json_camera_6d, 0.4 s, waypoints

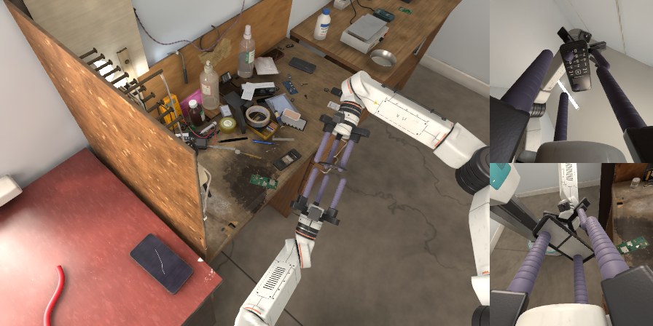R 246 3 923, -38 92 -5, -87 -38 -33, 65. L 248 42 938, 38 -92 5, -87 -37 -33, 80. Camera 959, 5 -55 -83
{"right": {"position": [0.246, 0.003, 0.923], "rotation": [0.319, 0.087, -0.944, -0.866, -0.377, -0.327], "gripper": 0.065}, "left": {"position": [0.248, 0.042, 0.938], "rotation": [-0.320, -0.084, 0.944, -0.868, -0.373, -0.327], "gripper": 0.080}}

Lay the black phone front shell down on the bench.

{"right": {"position": [0.186, 0.011, 0.930], "rotation": [0.233, 0.277, -0.932, -0.912, -0.270, -0.308], "gripper": 0.050}, "left": {"position": [0.240, 0.118, 0.927], "rotation": [-0.323, -0.089, 0.942, -0.867, -0.372, -0.332], "gripper": 0.088}}
